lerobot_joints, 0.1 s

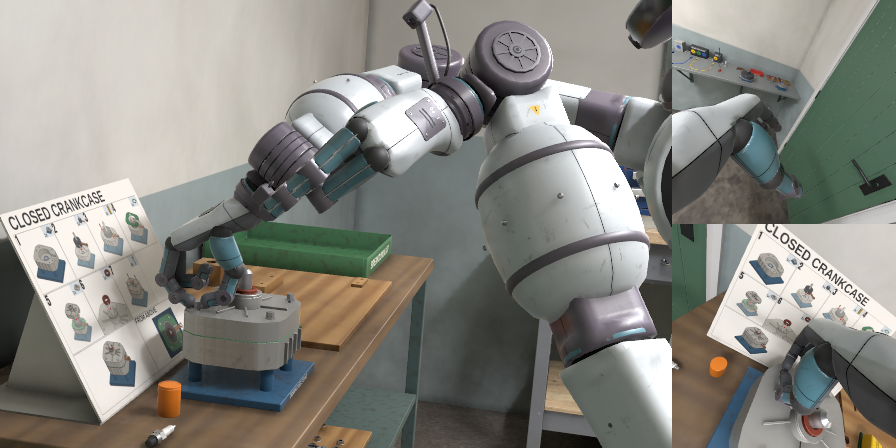R joints 127 15 -107 94 61 -70 90, 783 128 982, -1 1 -100, 100 -2 -1, 0, tips 24 43 133, 27 71 136, 9 55 92. L joints 36 56 33 139 25 -115 109, 532 588 1232, 79 5 -61, 9 -100 4, 68, tips 21 2 153, 21 -118 155, 9 -54 93. Torso joints 440. Base. Camera 272 1553 1380, 21 -96 -17, -97 -23 7
{"right_j1.pos": 127.1, "right_j2.pos": 14.8, "right_j3.pos": -107.0, "right_j4.pos": 94.2, "right_j5.pos": 61.2, "right_j6.pos": -70.4, "right_j7.pos": 89.5, "right_grip.pos": 0, "right_thumb_x.pos": 24.2, "right_thumb_y.pos": 43.0, "right_thumb_z.pos": 133.0, "right_index_x.pos": 27.2, "right_index_y.pos": 70.6, "right_index_z.pos": 135.7, "right_middle_x.pos": 8.6, "right_middle_y.pos": 54.6, "right_middle_z.pos": 91.9, "left_j1.pos": 36.1, "left_j2.pos": 56.2, "left_j3.pos": 33.3, "left_j4.pos": 138.7, "left_j5.pos": 25.3, "left_j6.pos": -115.0, "left_j7.pos": 108.8, "left_grip.pos": 57, "left_thumb_x.pos": 21.2, "left_thumb_y.pos": 2.5, "left_thumb_z.pos": 153.4, "left_index_x.pos": 21.1, "left_index_y.pos": -118.2, "left_index_z.pos": 154.5, "left_middle_x.pos": 8.8, "left_middle_y.pos": -53.9, "left_middle_z.pos": 92.9, "t1.pos": 439.8, "forward.pos": 0.0, "left.pos": 0.0, "turn_left.pos": 0.0}

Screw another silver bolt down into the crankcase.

{"right_j1.pos": 126.7, "right_j2.pos": 7.8, "right_j3.pos": -106.6, "right_j4.pos": 88.2, "right_j5.pos": 65.5, "right_j6.pos": -88.3, "right_j7.pos": 112.9, "right_grip.pos": 0, "right_thumb_x.pos": 26.2, "right_thumb_y.pos": 57.0, "right_thumb_z.pos": 126.0, "right_index_x.pos": 30.2, "right_index_y.pos": 54.6, "right_index_z.pos": 126.7, "right_middle_x.pos": 8.6, "right_middle_y.pos": 53.6, "right_middle_z.pos": 88.4, "left_j1.pos": 36.2, "left_j2.pos": 56.2, "left_j3.pos": 33.3, "left_j4.pos": 138.6, "left_j5.pos": 25.3, "left_j6.pos": -115.0, "left_j7.pos": 108.8, "left_grip.pos": 57, "left_thumb_x.pos": 21.2, "left_thumb_y.pos": 1.5, "left_thumb_z.pos": 153.4, "left_index_x.pos": 21.2, "left_index_y.pos": -117.8, "left_index_z.pos": 154.2, "left_middle_x.pos": 8.8, "left_middle_y.pos": -53.9, "left_middle_z.pos": 93.0, "t1.pos": 439.5, "forward.pos": 0.0, "left.pos": 0.1, "turn_left.pos": 0.0}
